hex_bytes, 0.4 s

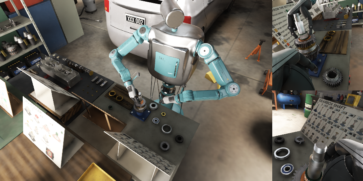R -14 932 758, 50 87 -4, -9 0 -100, 27, tips 15 17 124, 15 76 125, 7 43 69. L 188 973 768, -5 89 46, 99 0 10, 59, tips 15 5 125, 15 -94 127, 6 -44 74. Base. Camera 1105, -3 74 68, 100 4 0

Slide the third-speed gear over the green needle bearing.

7E7803724800800800B5980080080080080080080081182C80E76F8D17B77E587A617800800800800800800800800800800800800
